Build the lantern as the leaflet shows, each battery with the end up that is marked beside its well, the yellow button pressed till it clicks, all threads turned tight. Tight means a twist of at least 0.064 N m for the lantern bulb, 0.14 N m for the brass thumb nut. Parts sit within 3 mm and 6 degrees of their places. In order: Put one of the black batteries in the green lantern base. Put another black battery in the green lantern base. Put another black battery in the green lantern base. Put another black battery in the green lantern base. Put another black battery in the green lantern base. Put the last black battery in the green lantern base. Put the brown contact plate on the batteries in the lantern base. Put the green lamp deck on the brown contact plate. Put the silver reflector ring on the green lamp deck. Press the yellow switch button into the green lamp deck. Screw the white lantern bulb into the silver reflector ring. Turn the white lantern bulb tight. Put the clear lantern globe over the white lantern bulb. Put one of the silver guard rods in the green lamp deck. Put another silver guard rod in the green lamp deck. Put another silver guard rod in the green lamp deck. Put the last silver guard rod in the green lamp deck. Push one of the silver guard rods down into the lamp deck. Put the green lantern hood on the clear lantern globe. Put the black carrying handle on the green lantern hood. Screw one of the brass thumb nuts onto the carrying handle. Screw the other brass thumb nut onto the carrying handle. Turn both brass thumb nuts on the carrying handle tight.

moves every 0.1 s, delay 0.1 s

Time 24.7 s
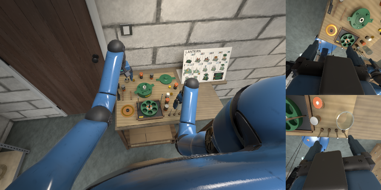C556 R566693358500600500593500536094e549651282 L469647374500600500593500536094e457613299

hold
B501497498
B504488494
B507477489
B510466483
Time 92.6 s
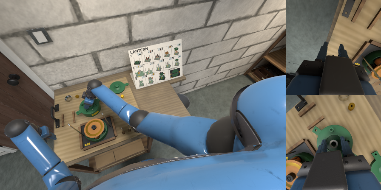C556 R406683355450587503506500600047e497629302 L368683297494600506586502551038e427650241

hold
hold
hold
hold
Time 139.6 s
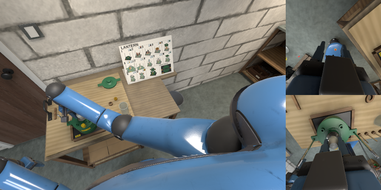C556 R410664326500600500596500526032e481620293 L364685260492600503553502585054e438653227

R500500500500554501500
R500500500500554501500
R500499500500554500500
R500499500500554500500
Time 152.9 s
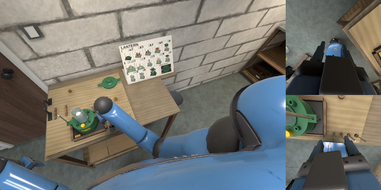C556 R451670324488598517582500557057e520648277 L364685260492600503553502585054e438653227

R500499500500500500469
hold
hold
R500505500
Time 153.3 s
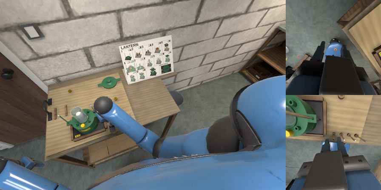C556 R451670324488598517582500557026e520648277 L364685260492600503553502585054e438653227

R500513500
R500516500
R500515500
R500513500
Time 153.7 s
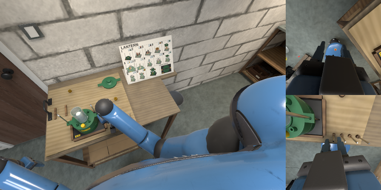C556 R451676324488598517582500557026e522649277 L364685260492600503553502585054e438653227

R500511500
R500508500
hold
hold
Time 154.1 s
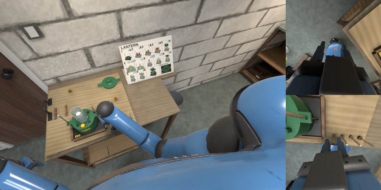C556 R451680324488598517582500557026e523649276 L364685260492600503553502585054e438653227

hold
R501500500500500500474
hold
hold
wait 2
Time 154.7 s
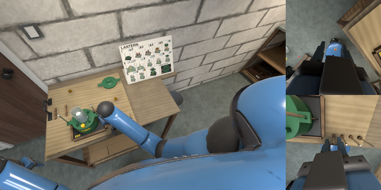C556 R451680324488598517582500557020e523649276 L364685260492600503552502585054e438653227

hold
hold
hold
R500495500
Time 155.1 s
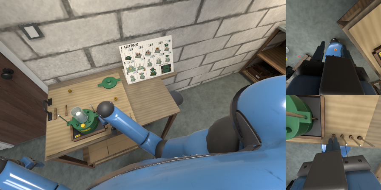C556 R451680324488598517582500557004e523649276 L364685260492600503553502585054e438653227

R500487500
R499480499
R498477498
R490474493501499503500
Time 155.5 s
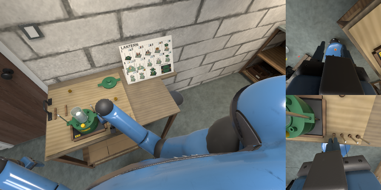C556 R451674324488598517582500557004e522649276 L364685260492600503552502585054e438653227

R477471483503497507500
R465469476505495509500
R456468475505494510500
R453470481503495507500
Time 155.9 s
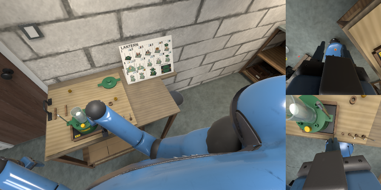C556 R439661316477595522579505562004e517647276 L364685260492600503552502585054e438653227

R454473491501497501500
R457478499499498497500
R462484504498497495500
R465489505497497494500
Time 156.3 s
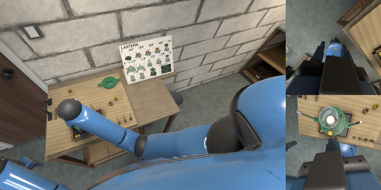C556 R418650313477595521575504566004e496637279 L364686260492600503552502585054e438653227

R465492505496497493500
R472498504497498493500
R483506503498499496500
R492509502
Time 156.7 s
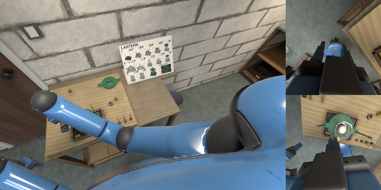C556 R406649315486598515573500568004e483626283 L364686260492600503552502585054e438653227

hold
R501501500500500500500
hold
hold
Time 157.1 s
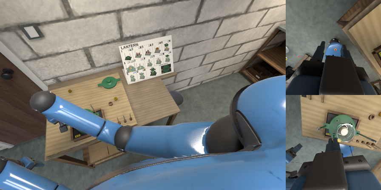C556 R405650315486598515573500568004e483626283 L364685260492600503552502585054e438653227

R499503500
R499506500
R500506500
R501504500
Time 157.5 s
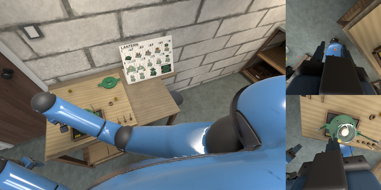C556 R405652315486598515573500568004e483626283 L364686260492600503552501585054e438653227

R501504500
R501506500
R500507500
R500507500
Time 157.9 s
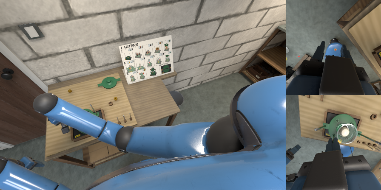C556 R405655315486598515573500568004e484627283 L364685260492600503553502585054e438653227

R500504500
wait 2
R500500500500500500510
R500500500500500500507
hold
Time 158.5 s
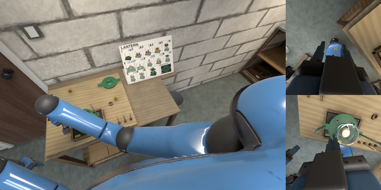C556 R405656315486598515573500568004e485627283 L364685260492600503553502585054e438653227

hold
hold
hold
R500498500
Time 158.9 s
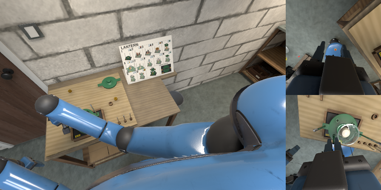C556 R405656315486598515573500568011e485627283 L364685260492600503553502585054e438653227

R500492500
R500484500
R501479500
R501478500
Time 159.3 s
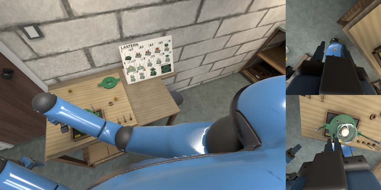C556 R405650315486598515573500568011e483625283 L364685260492600503553502585054e438653227

R505483501502499502500
R511489503504497506500
R523499507508494513500
R535505510512492520500
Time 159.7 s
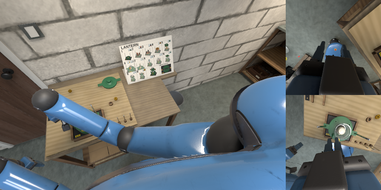C556 R411646317475595521570503572011e490632282 L365686260492600503553501585054e439653227

R545510513515488522500
R551513515518485521500
R554516515516483515500
R555518516513482507500
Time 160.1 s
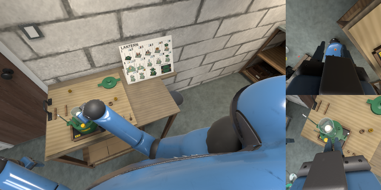C556 R428650322446578531554504584011e515647276 L364685260492600503553501585054e438653227

R556519516507485498500
R557519516501489491500
R558519515496493486500
R560519515492496484500
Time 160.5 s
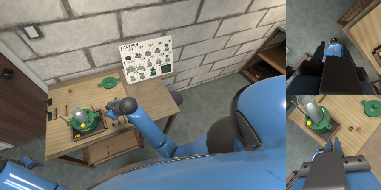C556 R454658329444579525536495593011e538652269 L364685260492600503553501585054e438653227

R556519513491497484500
R548519511492497486500
R533518507494498490500
R518517504497500493500
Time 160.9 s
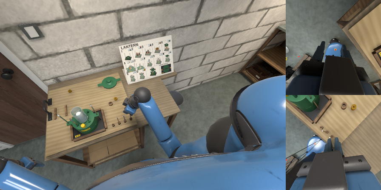C556 R477667334461591512530500596011e540652270 L364685260492600503553502585054e438653227

R507511502
R502504500
hold
hold
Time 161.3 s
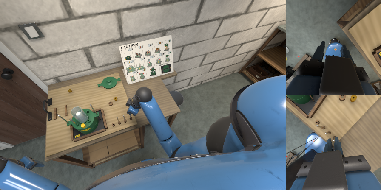C556 R479670335464593512530500595011e541653269 L364685260492600503553501585054e438653227

R500508501499500500515
R499516501
R500517500
R500514499
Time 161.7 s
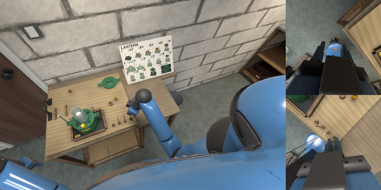C556 R479675335464593511530501595011e541653269 L364685260492600503553502585054e438653227

R500511500
R500509500
R501505500
hold
